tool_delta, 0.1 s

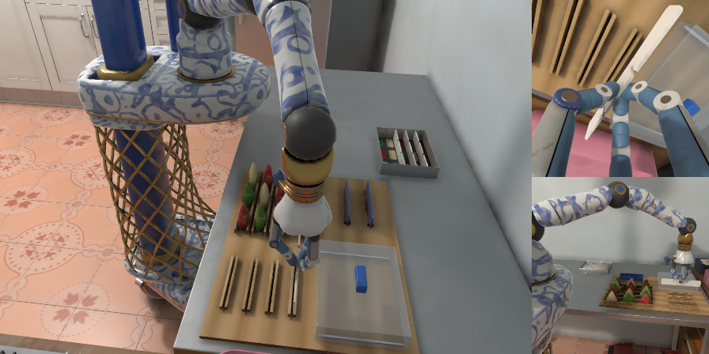R 67 543 492, 1 100 -2, 99 -1 -11, 0, tips 0 -9 146, 5 4 146, -6 4 145. Base. Camera 629, 1 60 80, 100 -2 0

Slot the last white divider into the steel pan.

R532516474500500500523t500522486i475484478m525484479 B500500500
